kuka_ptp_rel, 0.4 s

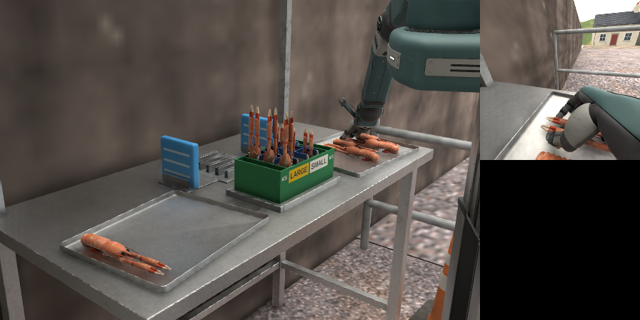R joints 81 104 41 -18 56, 212 -724 19, 56 -36 -75, -54 -84 0, 15, tips 15 25 124, 15 66 125, 7 44 67. Torso joints 916. Base. Camera 242 1052 522, 18 -93 -32, -98 -19 0

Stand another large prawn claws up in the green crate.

PTP_REL {A1 0.00, A2 -4.49, A3 5.92, A4 -0.97, A5 -0.42}
GRIP(0.2)
SET_middle({middle_x 0.1, middle_y 0.1, middle_z -3.8})
